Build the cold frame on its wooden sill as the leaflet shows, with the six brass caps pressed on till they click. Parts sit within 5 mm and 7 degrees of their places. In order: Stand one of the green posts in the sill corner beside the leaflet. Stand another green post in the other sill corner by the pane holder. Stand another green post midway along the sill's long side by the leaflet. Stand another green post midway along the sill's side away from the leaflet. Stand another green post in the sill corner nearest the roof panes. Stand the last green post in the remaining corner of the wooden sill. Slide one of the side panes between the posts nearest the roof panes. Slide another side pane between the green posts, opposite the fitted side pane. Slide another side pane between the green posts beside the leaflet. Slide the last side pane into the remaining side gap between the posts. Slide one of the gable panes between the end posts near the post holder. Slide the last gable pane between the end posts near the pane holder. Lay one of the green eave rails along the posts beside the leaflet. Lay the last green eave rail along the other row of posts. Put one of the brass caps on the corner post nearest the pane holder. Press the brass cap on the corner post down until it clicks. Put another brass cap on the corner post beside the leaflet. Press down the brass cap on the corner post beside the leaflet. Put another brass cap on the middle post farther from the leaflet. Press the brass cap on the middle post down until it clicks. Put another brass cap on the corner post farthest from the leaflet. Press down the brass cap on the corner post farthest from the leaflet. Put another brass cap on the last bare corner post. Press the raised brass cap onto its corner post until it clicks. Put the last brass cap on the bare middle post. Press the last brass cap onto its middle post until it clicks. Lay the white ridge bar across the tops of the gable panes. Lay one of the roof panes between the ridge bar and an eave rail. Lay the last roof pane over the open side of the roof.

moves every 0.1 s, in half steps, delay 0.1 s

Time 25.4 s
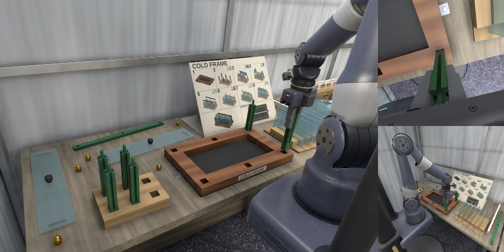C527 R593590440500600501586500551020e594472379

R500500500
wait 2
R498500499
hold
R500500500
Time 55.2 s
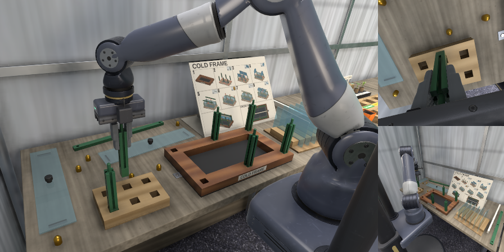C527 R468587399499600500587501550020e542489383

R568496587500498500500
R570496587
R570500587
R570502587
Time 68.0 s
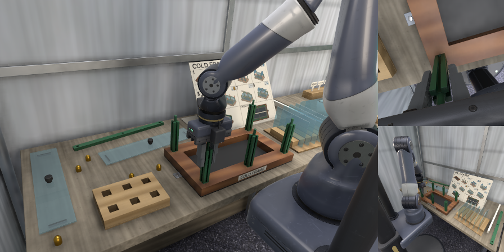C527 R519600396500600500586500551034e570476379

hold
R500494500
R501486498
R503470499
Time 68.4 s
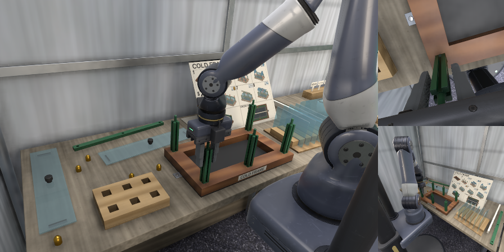C527 R519599396500600500586500551034e571475379

R502450501
R504428502
R509410505
R517402511497502496500
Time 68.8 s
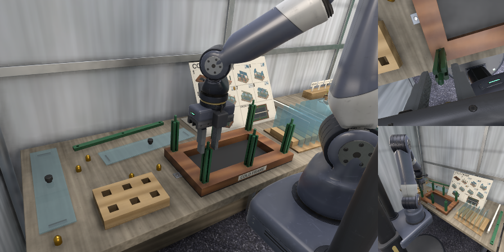C527 R520584397499600500586501551034e583473375

R528404521496502495500
R544418534493502496487
R561432547491502495500
R574458558492502494500
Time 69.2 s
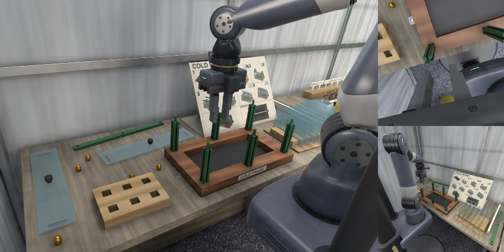C527 R529565403502600495587501550021e595472370

R580480563492502494500
R583500565492502494500
R584512568492502494500
R584518568492502494500
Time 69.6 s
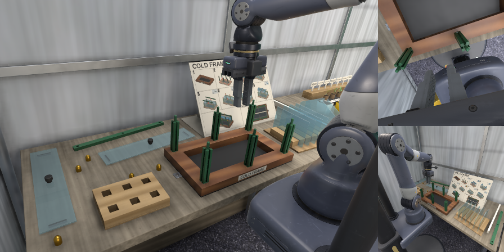C527 R547564417506599489588501548021e597472368

R584522568492502494500
R583522565492502494500
R583522565492502494500
R584522568494502495500
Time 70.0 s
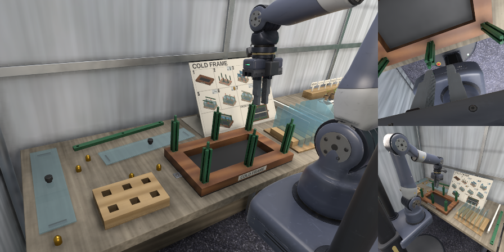C527 R564568431509598482588501547021e592472374

R584522568494502495500
R583522567492502494500
R583522567492502494500
R586524569
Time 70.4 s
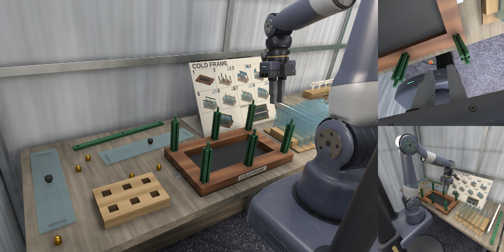C527 R582572445512596476589501545021e590474388

R585524566497500496500
R583524565
R580526568
R575526563
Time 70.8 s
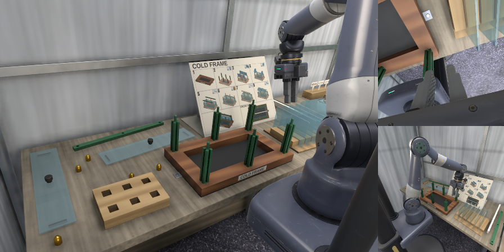C527 R600577460513596474589500545021e593478402

R568526555
R551524542
R532522525
R516516513
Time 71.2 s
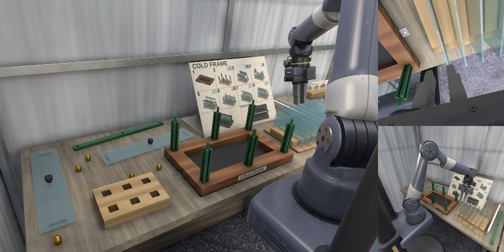C527 R612582469513596474589500545021e597482412

hold
R502500501500500500500
hold
hold
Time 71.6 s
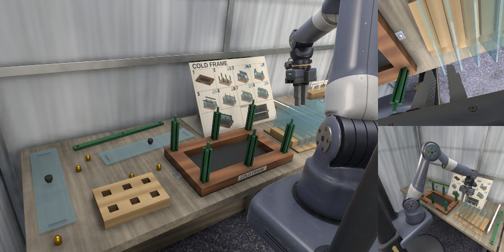C527 R613583470513596474589500545021e598483413

hold
hold
R499500497
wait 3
R499510497
R500524496
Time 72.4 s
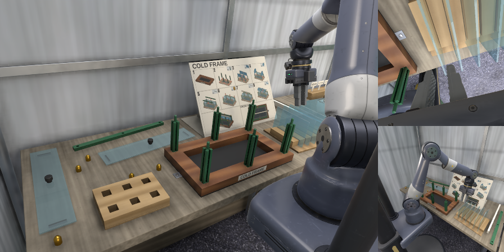C527 R612583470513596474589500545021e598483414

R499544497
R501558498
R500554500
R501546498
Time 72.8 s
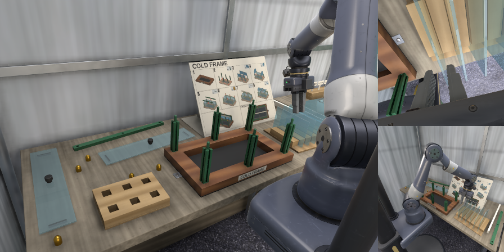C527 R612593469513596474589500545021e598486419

R499534497
R501524498
R500510500
hold
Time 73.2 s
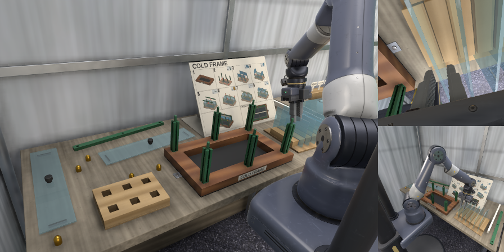C527 R612600469513596474589500545021e598488422

hold
R501500498500502500480
hold
hold
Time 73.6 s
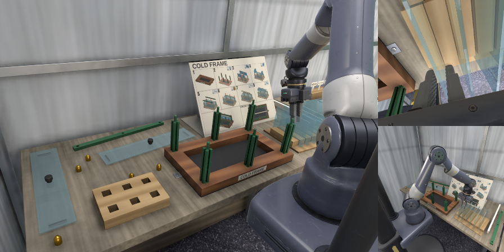C527 R612600469513596474590500544008e598488422

hold
hold
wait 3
R500488500
R500476500
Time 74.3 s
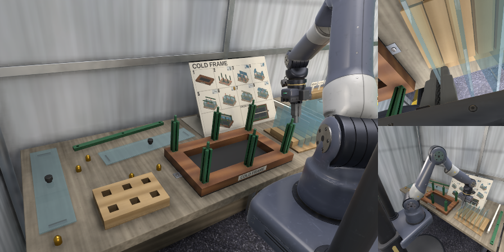C527 R612599469513596474590500544003e598488422

R499460497
R499446497
R496428498500504500500
R488414496500510500500
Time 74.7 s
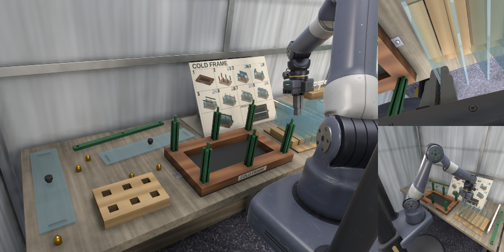C527 R612588469513596474590500543003e598484415

R475408492500518500500
R463408488500528500500
R454422485500534500500
R446438483500536500500
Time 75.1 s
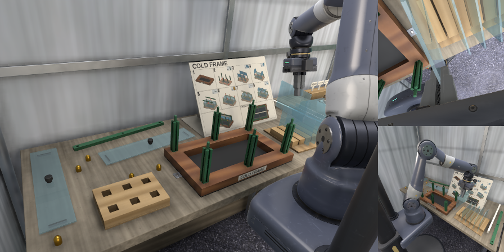C527 R604569467508596473597500525003e595479406

R438454482499536502500
R431460481499538502500
R430470480500538500500
R425478480500536500500
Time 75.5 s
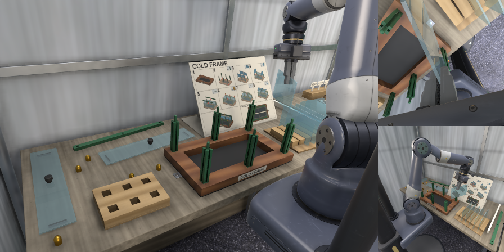C527 R589560463499596471600500497003e592477400

R423484479499536502500
R423488479499538502500
R423490479500538500500
R423492479500536500500
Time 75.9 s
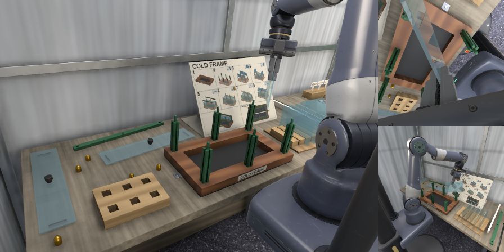C527 R572557458491596473595500469003e590476395

R421492480499536502500
R421490480499538502500
R425490480502538501500
R425492480502538501500
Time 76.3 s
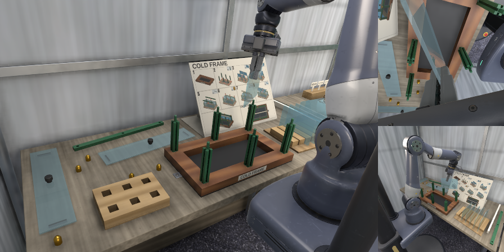C527 R555556454484596476583500444003e587475391

R421490480500538500500
R422490480499536502500
R418492480499536502500
R411494477500536500500
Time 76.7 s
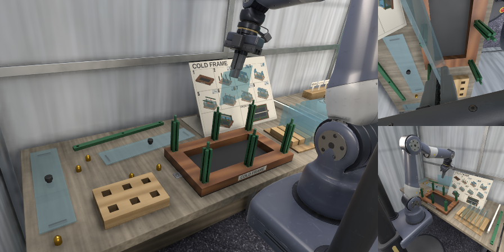C527 R537554450477596481564500423003e585474388

R405496476502528501500
R401502474502520501500
R413512476499512502500
R430522480
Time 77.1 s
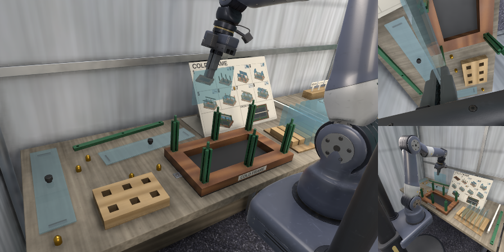C527 R516555444475596486551500414003e580475389

R459526488
R480526494
R495514497
hold
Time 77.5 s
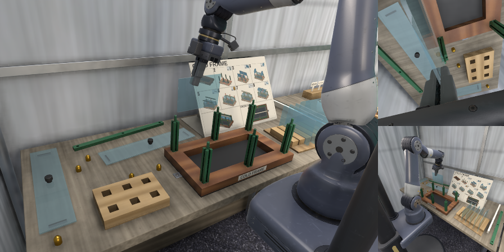C527 R510560443474595485550500414003e576476391

hold
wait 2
R504498502
R505498503
hold
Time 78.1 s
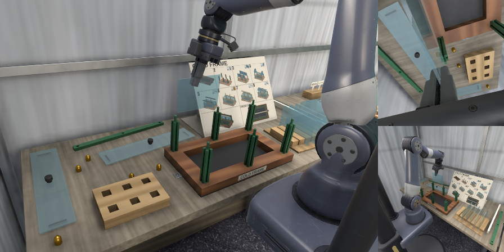C527 R510560443474595485550501414003e576476391

hold
hold
R502504496
R502512496
R501518498
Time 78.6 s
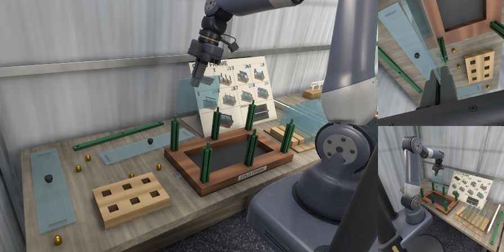C527 R510561443474595485550500414003e576476391

R503524499
R503524499
R502522501
R502520501
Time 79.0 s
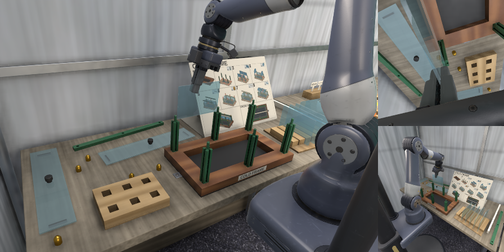C527 R510567443474595485550500414003e575477393

R502514501
hold
R503500499
hold
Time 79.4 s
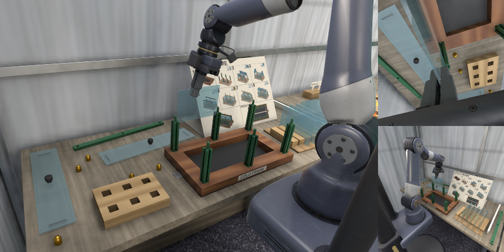C527 R510569443474595485550501414003e575477393

hold
R501514498
R501532498
R502554501
R502568501
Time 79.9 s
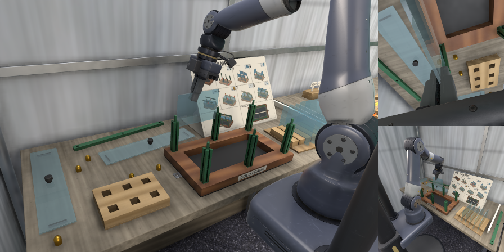C527 R510575443474595485550500414003e573478395

R503574499
R503570499
R503556499
R503540499
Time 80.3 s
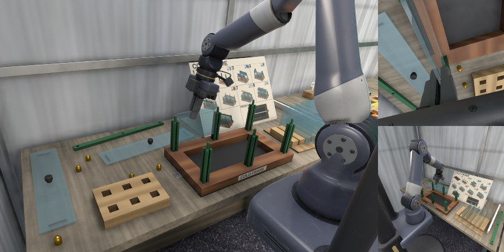C527 R510591443474595485550500414003e567481401

R502524501
R502512501
R503504499
hold
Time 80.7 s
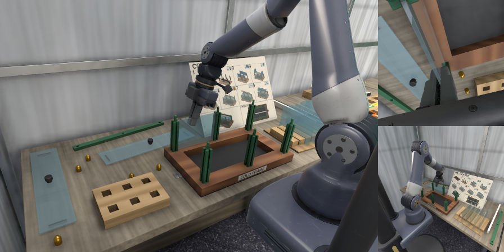C527 R510594443474596486550501414003e566482403

R501500498500500500500
hold
hold
R503502499500500500517
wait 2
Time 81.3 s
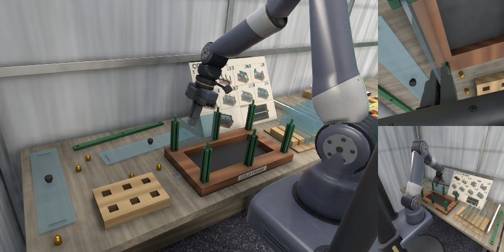C527 R510595443474596486550501414011e566483403

R500498500
R500496500
R503488499
R503476499
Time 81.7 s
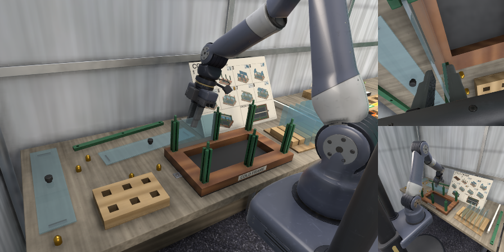C527 R510594443474596486550500414020e566482403

R506458501500498500500
R514442503500494500500
R537428510500484500500
R560428515500474500500
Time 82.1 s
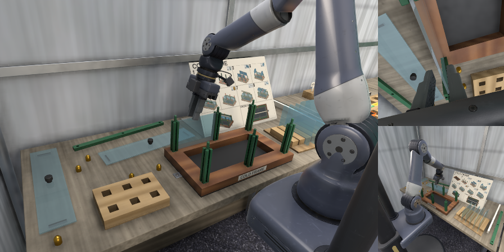C527 R512584443475596485554501416020e572479398

R572446517500468500500
R576466519500464500500
R579482520500462500500
R581492521498462499500
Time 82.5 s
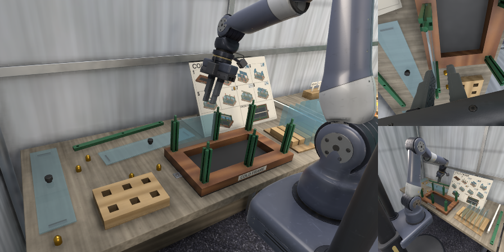C527 R528574447479596479573501431020e579477396

R579500520499462497500
R578504520501462498500
R579504520500462500500
R579506520500462500500
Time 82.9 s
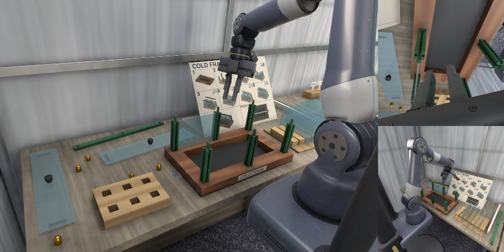C527 R545574452486596474589501455020e582477399

R579506522501462498500
R579506522501462498500
R579506520500464500500
R579506520500464500500
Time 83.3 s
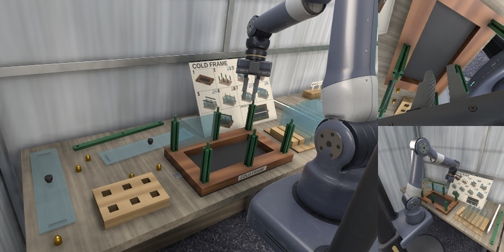C527 R563575457495596472598500483020e585478403

R577506521501462498500
R579506522501460498500
R579506522501462498500
R581506521500464500500
